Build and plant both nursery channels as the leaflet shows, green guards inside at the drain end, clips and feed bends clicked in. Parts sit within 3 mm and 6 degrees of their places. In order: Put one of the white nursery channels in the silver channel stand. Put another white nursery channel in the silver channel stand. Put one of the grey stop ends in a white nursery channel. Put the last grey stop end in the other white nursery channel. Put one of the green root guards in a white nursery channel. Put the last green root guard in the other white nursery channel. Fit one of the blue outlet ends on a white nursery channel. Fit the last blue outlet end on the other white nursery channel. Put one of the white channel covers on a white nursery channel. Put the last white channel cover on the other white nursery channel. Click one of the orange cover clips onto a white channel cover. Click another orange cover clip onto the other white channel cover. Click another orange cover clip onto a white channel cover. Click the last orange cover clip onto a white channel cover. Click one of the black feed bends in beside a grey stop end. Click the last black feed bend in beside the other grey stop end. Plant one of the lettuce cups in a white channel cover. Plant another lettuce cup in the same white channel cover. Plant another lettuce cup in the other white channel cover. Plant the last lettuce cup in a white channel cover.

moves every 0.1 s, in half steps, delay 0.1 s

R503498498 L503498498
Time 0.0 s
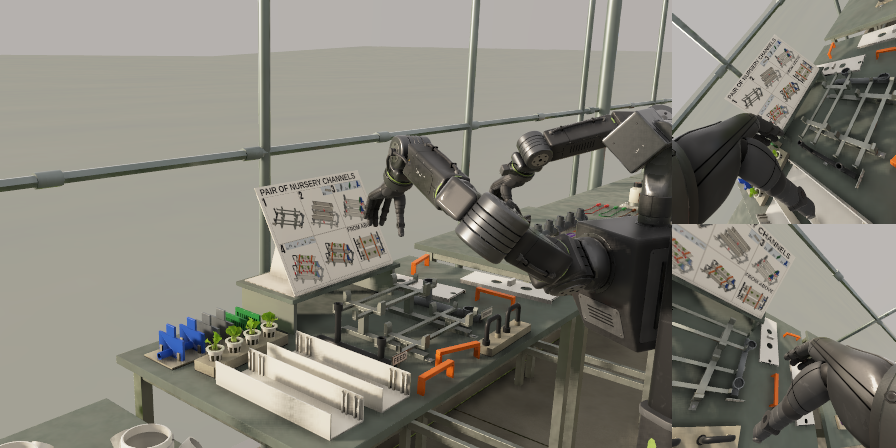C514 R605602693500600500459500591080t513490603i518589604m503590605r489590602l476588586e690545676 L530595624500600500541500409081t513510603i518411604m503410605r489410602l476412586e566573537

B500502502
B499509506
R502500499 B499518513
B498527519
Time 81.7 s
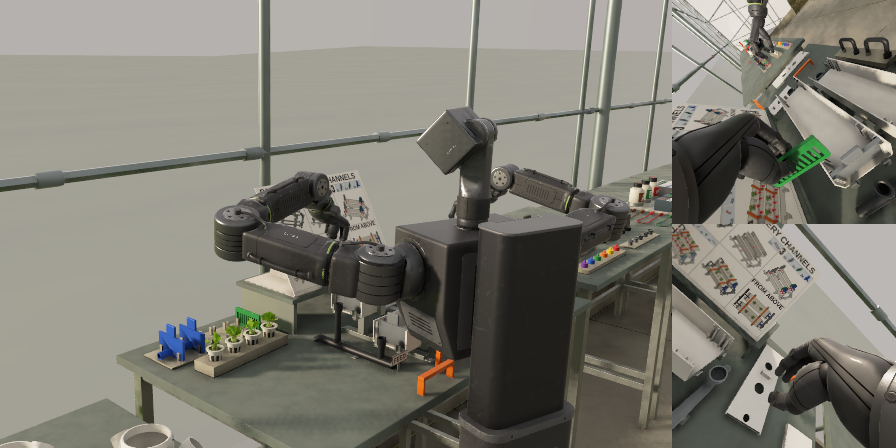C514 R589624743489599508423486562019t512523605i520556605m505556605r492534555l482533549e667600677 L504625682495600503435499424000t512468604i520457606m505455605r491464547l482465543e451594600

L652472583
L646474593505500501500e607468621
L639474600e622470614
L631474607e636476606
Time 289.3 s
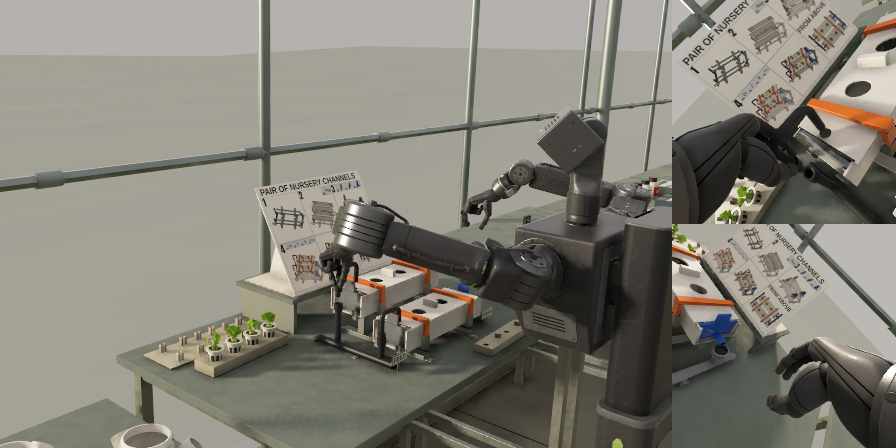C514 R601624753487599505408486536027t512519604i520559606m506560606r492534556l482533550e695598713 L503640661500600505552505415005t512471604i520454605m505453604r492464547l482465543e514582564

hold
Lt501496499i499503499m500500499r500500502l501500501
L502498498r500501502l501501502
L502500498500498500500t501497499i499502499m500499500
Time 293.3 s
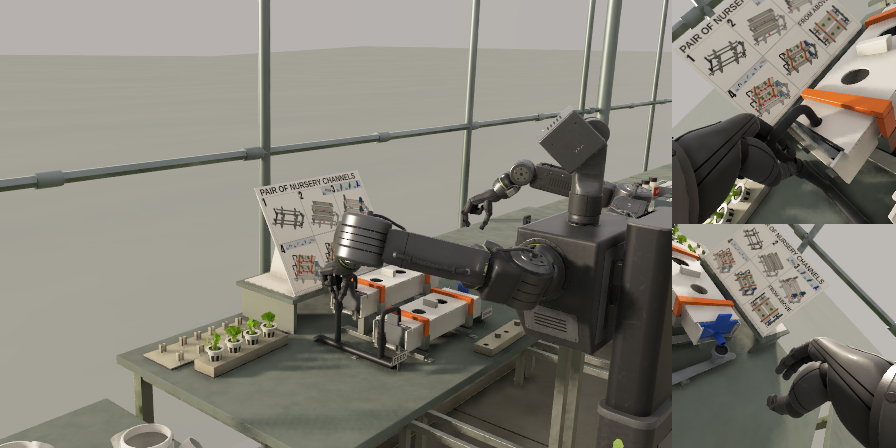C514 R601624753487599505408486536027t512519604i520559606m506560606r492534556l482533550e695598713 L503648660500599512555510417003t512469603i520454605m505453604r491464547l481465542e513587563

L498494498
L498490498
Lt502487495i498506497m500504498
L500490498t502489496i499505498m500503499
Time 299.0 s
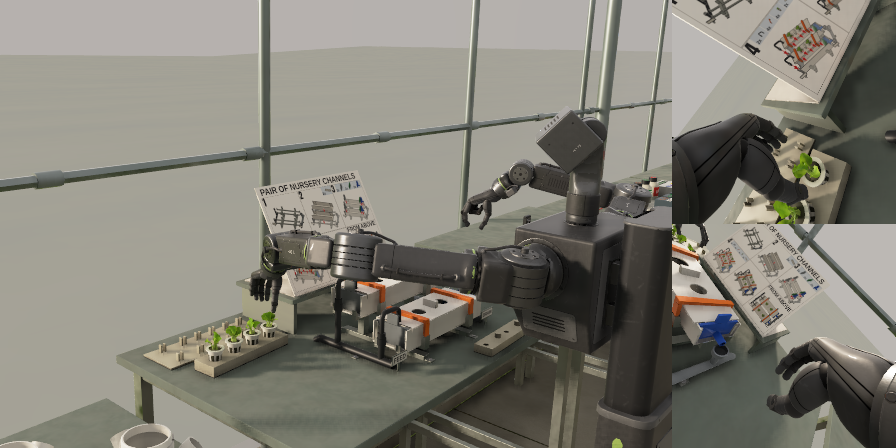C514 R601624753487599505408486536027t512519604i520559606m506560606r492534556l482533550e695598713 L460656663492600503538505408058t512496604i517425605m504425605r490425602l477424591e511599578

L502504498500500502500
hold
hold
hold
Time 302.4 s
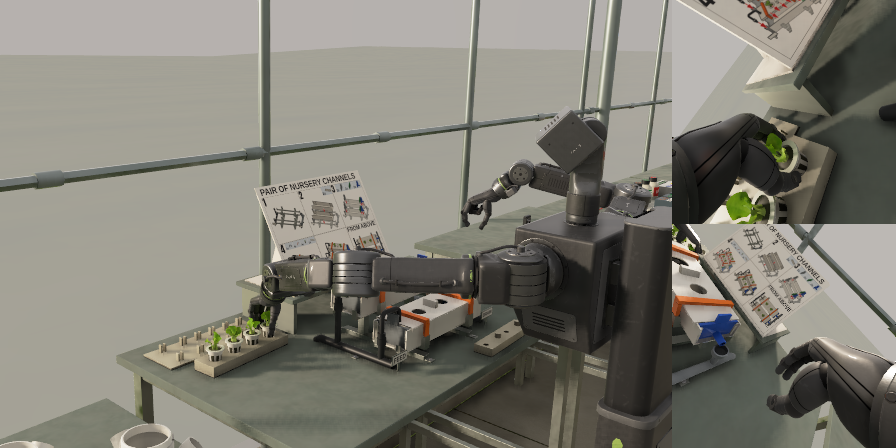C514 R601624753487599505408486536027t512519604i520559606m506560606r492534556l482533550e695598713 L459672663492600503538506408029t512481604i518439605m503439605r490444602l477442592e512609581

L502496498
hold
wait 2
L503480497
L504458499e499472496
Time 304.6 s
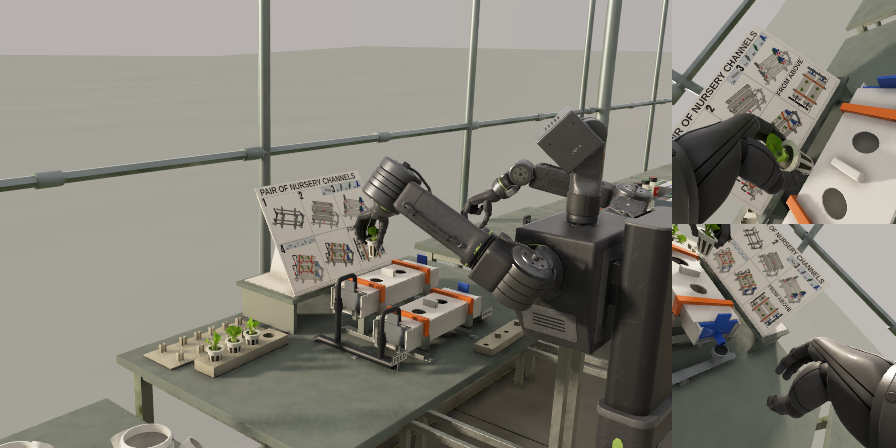C514 R601624753487599505408486536027t512519604i520559606m506560606r492534556l482533550e695598713 L528624699490599504547508412029t514481604i518439605m503439605r490444602l477442592e528568601

L590532545t500497500i500503500
L560548527t500498500
L529548512i500503500
L513538501t500498500i500502500
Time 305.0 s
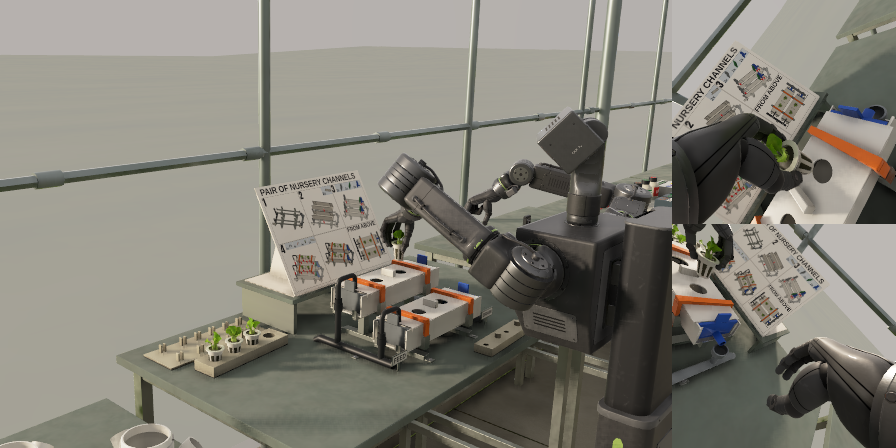C514 R601624753487599505408486536027t512519604i520559606m506560606r492534556l482533550e695598713 L543630707490599504548509413030t513482605i518439606m503439605r490444602l477442592e537568613

L503520497t500499500
hold
Lm500499500
hold
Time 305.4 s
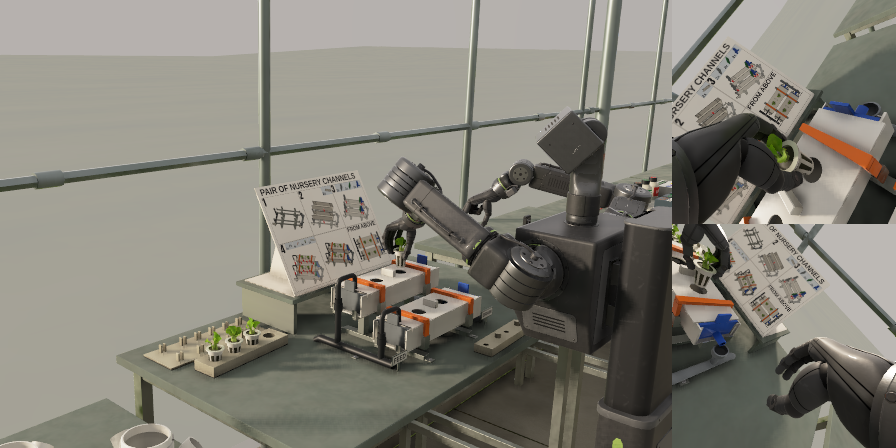C514 R601624753487599505408486536027t512519604i520559606m506560606r492534556l482533550e695598713 L544634707490599505548509413031t513482605i518439606m503439605r490444602l477442592e537571615

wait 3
L499500496
hold
hold
L496506499
L494514499500500498500
L496524499
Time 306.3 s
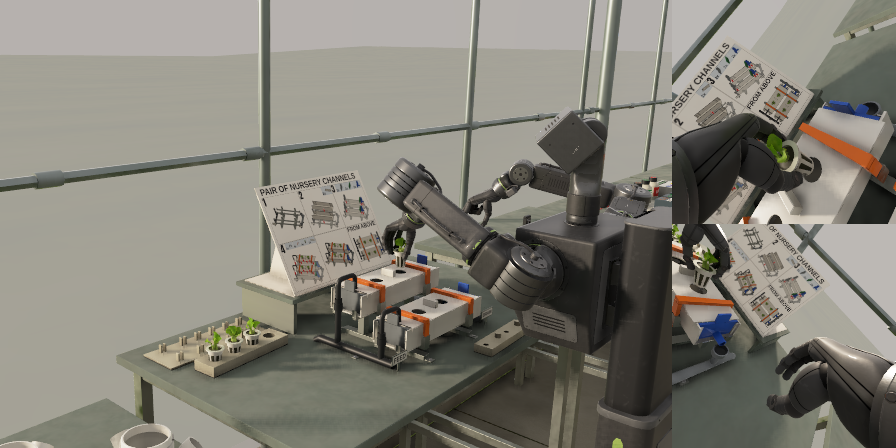C514 R601624753487599505408486536027t512519604i520559606m506560606r492534556l482533550e695598713 L543634707490599505548509413031t513482605i518439606m503438605r490444602l477442592e537571615

L498530498e488532509
L500532498e488534509
L500532498
L499528496
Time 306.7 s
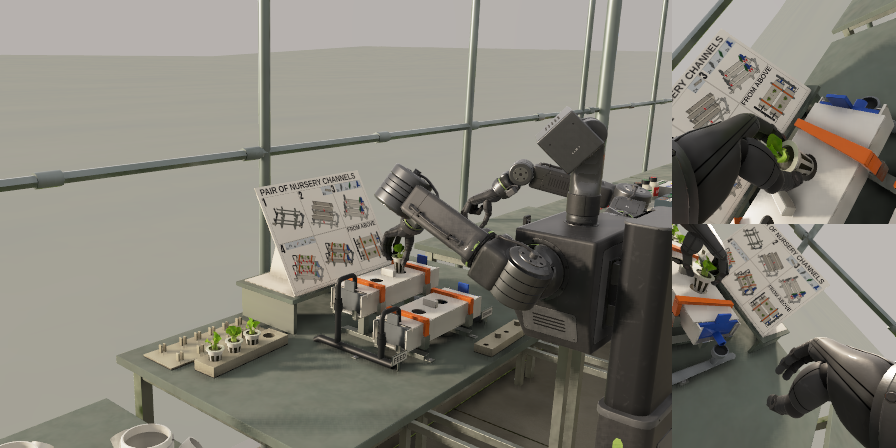C514 R601624753487599505408486536027t512519604i520559606m506560606r492534556l482533550e695598713 L543639708491599504548508413031t513482605i518439606m503438605r490444602l477442592e535575616

L501522496
L501514496
hold
hold
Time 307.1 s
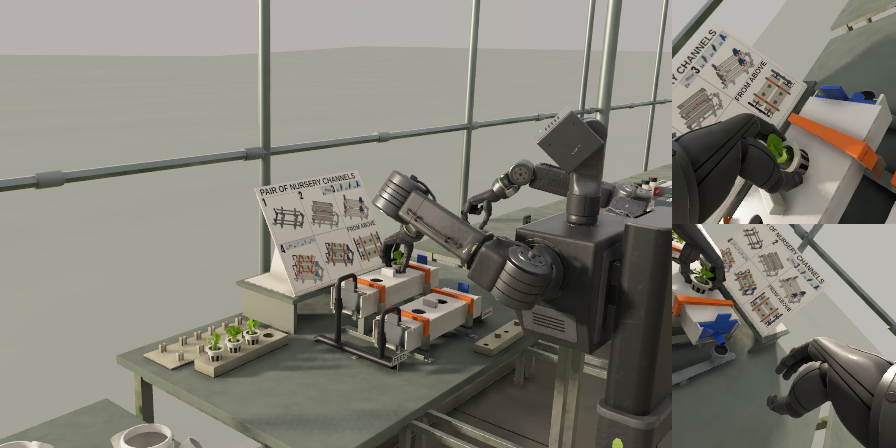C514 R601624753487599505408486536027t512519604i520559606m506560606r492534556l482533550e695598713 L543644708491599504548508413031t513482605i518439606m503438605r490444602l477442592e534578616

hold
Lt500499500i500501500
Lt500499500i500501500
Lt500501500i500499500m500499500r500499500l500499500
Lt500502500i500498500m500498500r500498500l500498500
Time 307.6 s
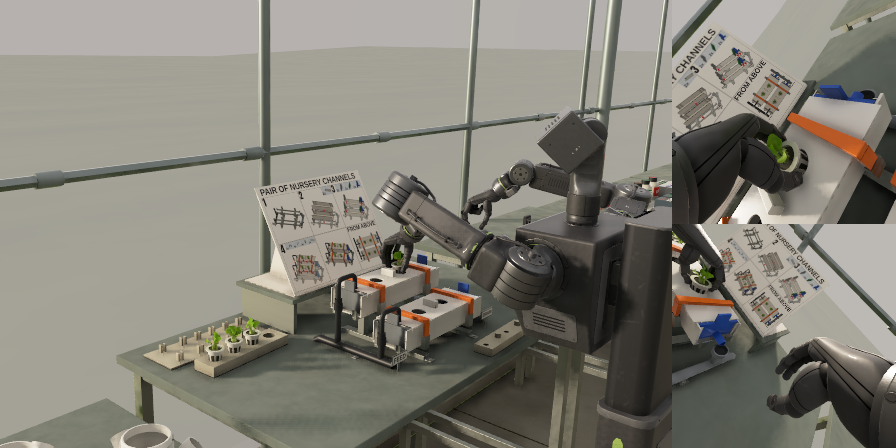C514 R601624753487599505408486536027t512519604i520559606m506560606r492534556l482533550e695598713 L543644708491599504548508413032t513482605i518438606m503438605r490444602l477442592e534578616

Lt500503500i500497500m500497500r500497500l500497500
Lt500504500i500497500m500496500r500496500l500496500
Lt500511500i500493500m500492500r500488500l500487500
Lt500516499i500491499m500490500r500487500l500487500
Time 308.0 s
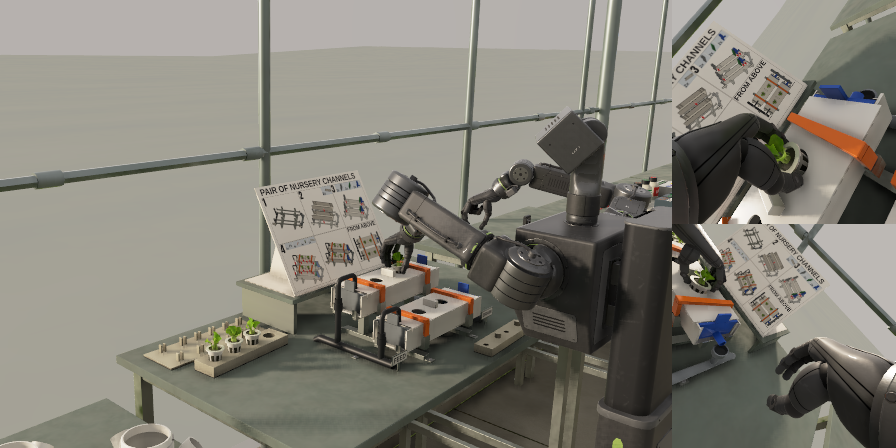C514 R601624753487599505408486536027t512519604i520559606m506560606r492534556l482533550e695598713 L543644708491599504548508413038t513485605i518434606m503434605r490440602l477438592e534578616

Lt500515499m500494500r500489500
Lt500511499
Ll501499500
Lt500502499l500499500
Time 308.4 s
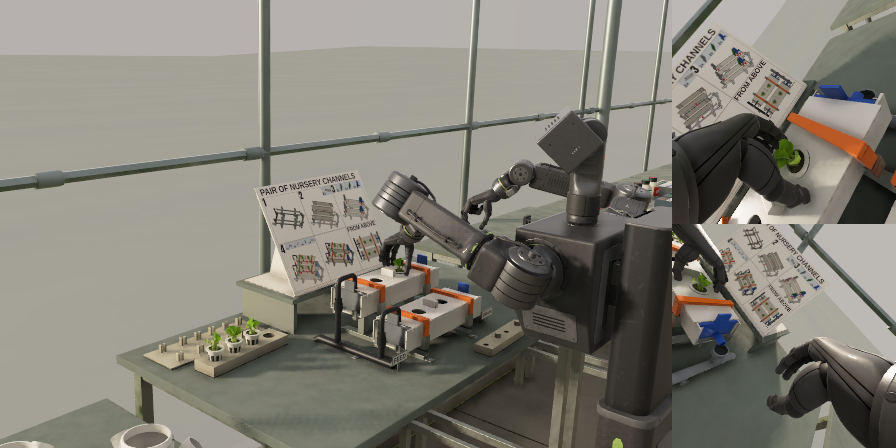C514 R601624753487599505408486536027t512519604i520559606m506560606r492534556l482533550e695598713 L543644708491599504548508413061t513501604i518426605m503427605r490427602l477426592e534578616

Lt500499499l500498500
Lt500497500
Lt500495501
Lt500495501
Lt500495501
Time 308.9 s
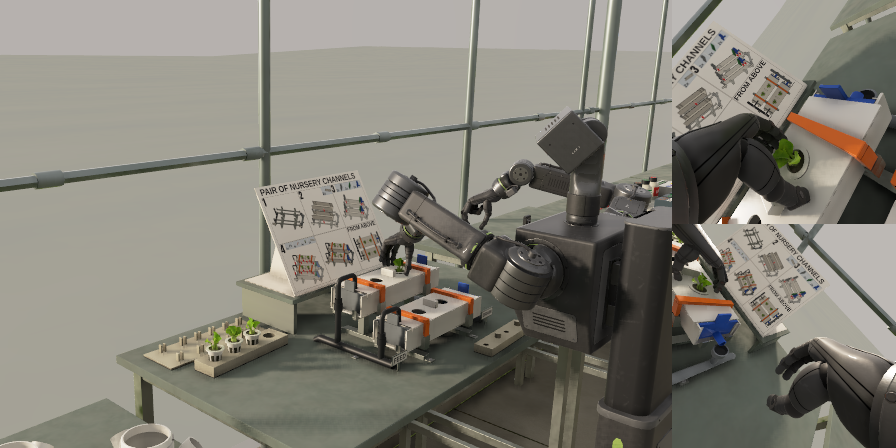C514 R601624753487599505408486536027t512519604i520559606m506560606r492534556l482533550e695598713 L543644708491599504548508413060t513499604i518426605m503427605r490427602l477426592e534578616

hold
L500496498m500499500r500498500l500498499
L500476498
L499452496t499500500
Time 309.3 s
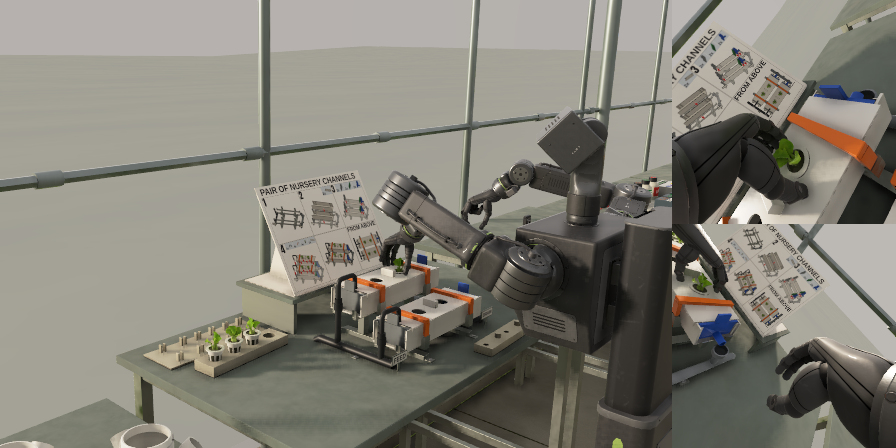C514 R601624753487599505408486536027t512519604i520559606m506560606r492534556l482533550e695598713 L543644708491599504548508413056t513495605i518426605m503427605r490426602l477426592e534578616

L494430493t500501500m500499500
L484422485e499466476
L451430466e481468455
L418448445500502500500e462480433
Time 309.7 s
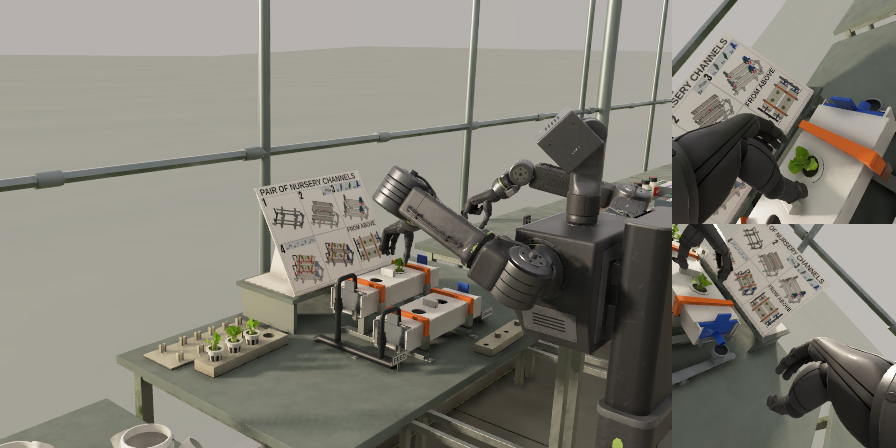C514 R601624753487599505408486536027t512519604i520559606m506560606r492534556l482533550e695598713 L542634707491599504548508413057t513495605i518426605m503426605r490425602l478427592e534574614

L384472424e443498413
L365490412500504500500e437512404
L358506407498506500500e438524401
L358516407498506500500e445532404
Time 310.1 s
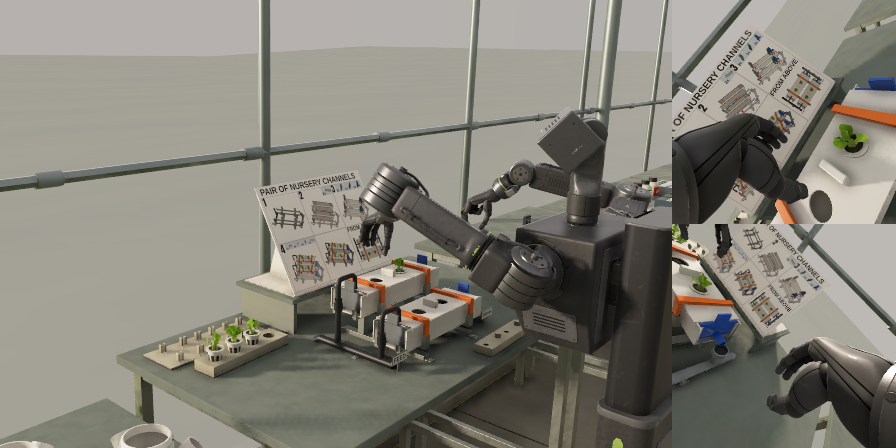C514 R601624753487599505408486536027t512519604i520559606m506560606r492534556l482533550e695598713 L525628697491599505547509412057t513495605i518426605m503425605r490425602l478427592e526572600

L360522407498506500500e453538410
L358524407498506500500e460544415
L358524407e468544423
L356526408498504500500e473550434
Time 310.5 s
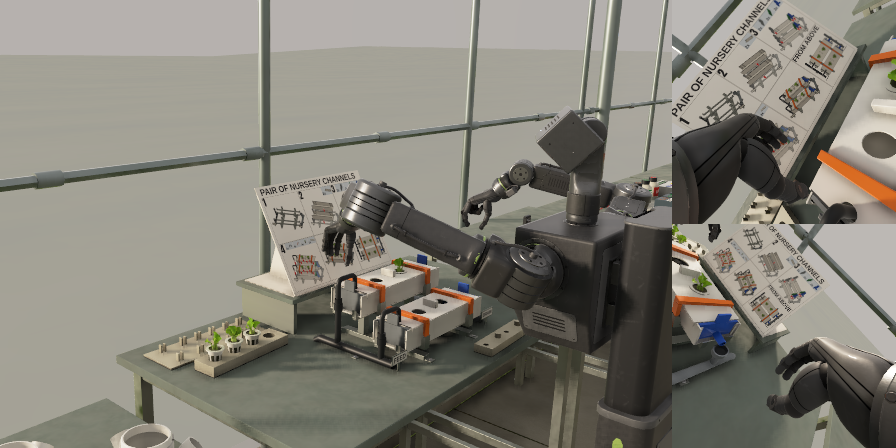C514 R601624753487599505408486536027t512519604i520559606m506560606r492534556l482533550e695598713 L501631682491600504543508410057t513495605i518426605m503425605r490425602l478427592e517577584

L358528407500506500500e477550444
L358532409
L363540410500506502500
L368550415498504502500
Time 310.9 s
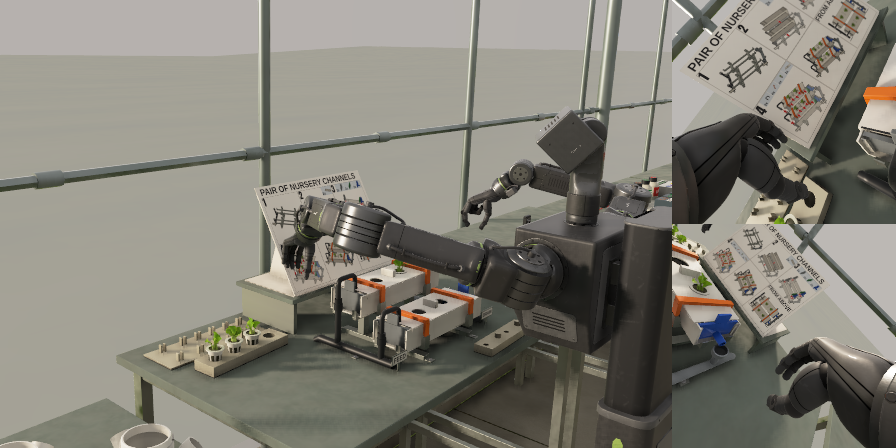C514 R601624753487599505408486536027t512519604i520559606m506560606r492534556l482533550e695598713 L473637665492600504540507409057t513495605i518426605m503425605r490425602l478427592e512588571

L384562424498504502500
L406570437
L437572457
L463568474
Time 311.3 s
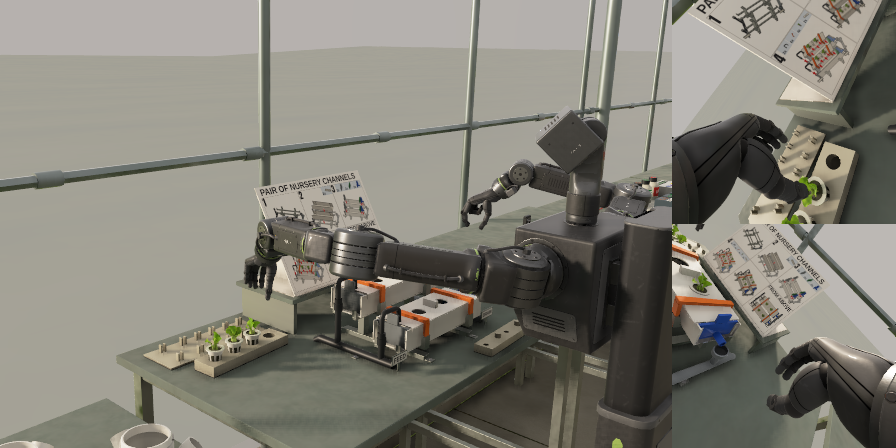C514 R601624753487599505408486536027t512519604i520559606m506560606r492534556l482533550e695598713 L456646654492600504538507408057t513495605i518426605m503425605r490425602l478427592e511597571

L485554487e497528515
L497538495e499514513
L502520498500500500500
hold
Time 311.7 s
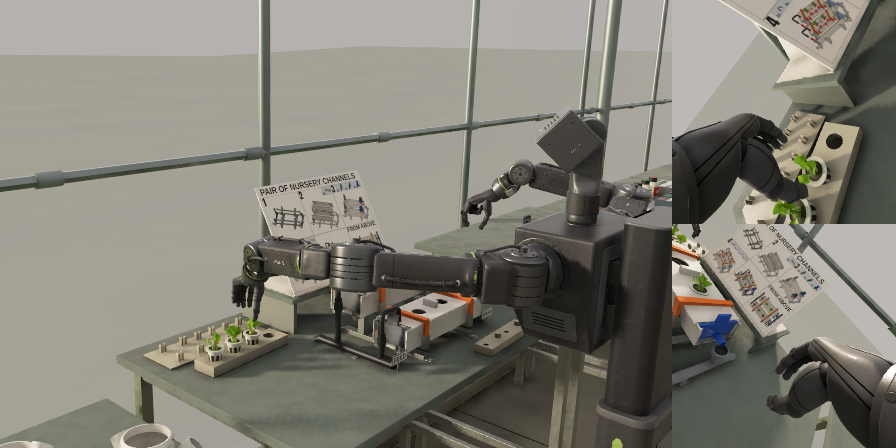C514 R601624753487599505408486536027t512519604i520559606m506560606r492534556l482533550e695598713 L451656651491600504538507408057t513495605i518426605m503425605r490425602l478427592e511602572

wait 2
L502498500
hold
L502512500
L500538500498502500500
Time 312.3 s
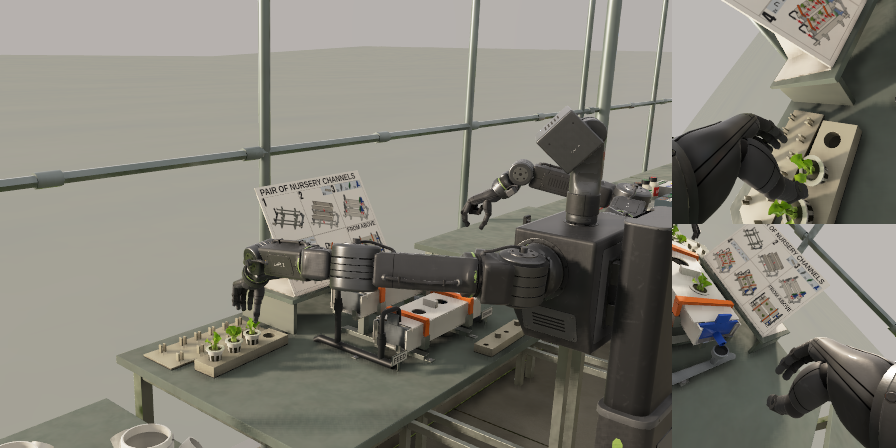C514 R601624753487599505408486536027t512519604i520559606m506560606r492534556l482533550e695598713 L451657651491600503538507408057t513495605i518426605m503425605r490425602l478427592e511602572

L500560502
L500570500
L500562500
L502546498
